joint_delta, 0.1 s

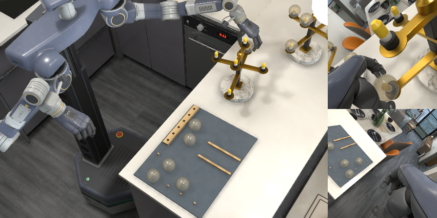R joints 91 90 -36 108 101 -105 12, 343 -372 411, 0 0 -100, 99 15 0, 24, tips 15 20 125, 15 74 126, 6 44 75, -10 40 66, -21 40 59. L joints 55 69 -48 51 59 -70 -22, 619 497 170, 0 1 -100, -100 6 0, 59, tips 15 -9 125, 24 -82 126, 7 -83 126, -10 -43 56, -22 -42 51. Torso joints 703. Base. Camera 1058 -888 1614, -34 49 -80, 87 49 -8

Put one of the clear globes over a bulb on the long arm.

Rt501501500i499500500m500500500r500499500l500500500 L500500500501500500500514t500507500i500491500m500492500r500500503l500502503 B500500500
